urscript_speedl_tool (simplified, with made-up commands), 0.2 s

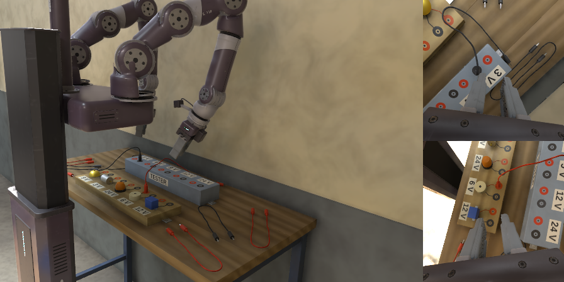R -96 325 1112, -47 87 18, 37 1 93, 27. L -286 350 1474, -17 98 13, 15 -11 98, 27. Base. Camera 1348, 1 25 97, 100 -5 0

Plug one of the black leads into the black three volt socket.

right: speedl(in_tool([0.000, 0.000, 0.000, 0.00, 0.00, 0.00]), a=5)
right: rq_move(182)
left: speedl(in_tool([0.035, 0.051, 0.004, 0.18, -0.41, -0.56]), a=5)
left: rq_move(183)
set_base([0.000, 0.000, 0.00])
